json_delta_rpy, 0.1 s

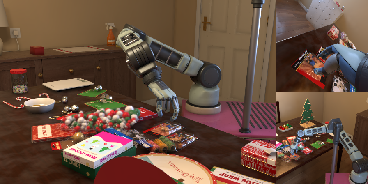R 451 600 51, -1 0 -100, -81 59 1, 39, tips 12 15 105, 20 65 106, 5 67 105, -8 34 56, -18 33 50. Camera 441 1573 387, 10 -96 -26, -99 -11 1

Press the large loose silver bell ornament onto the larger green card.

{"arm": {"position": {"x": 15.1, "y": -5.4, "z": 13.9}, "rotation": {"roll": 0.7, "pitch": 0.2, "yaw": -1.8}, "grip": 0.44, "thumb": {"thumb_x": 0.2, "thumb_y": 2.8, "thumb_z": -1.2}, "middle": {"middle_x": 0.0, "middle_y": 1.1, "middle_z": -0.6}}}
